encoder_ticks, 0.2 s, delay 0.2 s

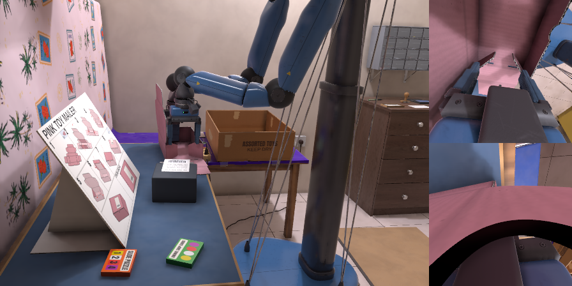R joints -8 9 85 -2 -95 3, 489 -163 36, 1 -4 -100, 9 -100 4, 13. L joints -25 13 89 0 -101 -60, 473 29 81, 1 0 -100, -100 -8 -1, 86. Torso joints 756. Base. Camera 594 1256 467, -18 -94 -30, -98 18 3
1953,2153,3021,2025,972,2084,13,1759,2194,3060,2045,896,1364,86,756,0,0,2048

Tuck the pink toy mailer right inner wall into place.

1948,2162,2998,2014,978,2088,7,1764,2198,3021,2051,921,1364,86,755,0,0,2048
